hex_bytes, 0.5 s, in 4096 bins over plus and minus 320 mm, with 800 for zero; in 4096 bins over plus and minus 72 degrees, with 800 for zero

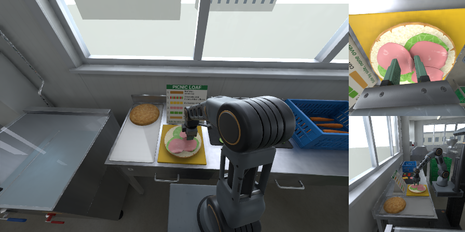R 89 579 403, 0 100 2, 9 2 -100, 35. Base. Camera 648, 0 72 70, 100 0 0

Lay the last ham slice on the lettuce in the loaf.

9EC7E976C8037F865AA20800800800
